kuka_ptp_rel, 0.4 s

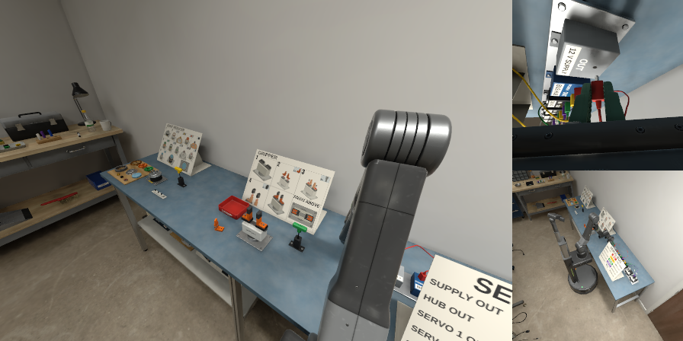R joints -8 38 114 -78 39 140, 536 -87 86, 32 -58 -75, 89 45 3, 15. Torso joints 468. Base. Camera -95 53 685, 71 50 -50, 58 -82 0

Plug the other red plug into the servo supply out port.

PTP_REL {A1 0.13, A2 1.08, A3 0.92, A4 -5.17, A5 1.36, A6 2.81}
GRIP(0.0)
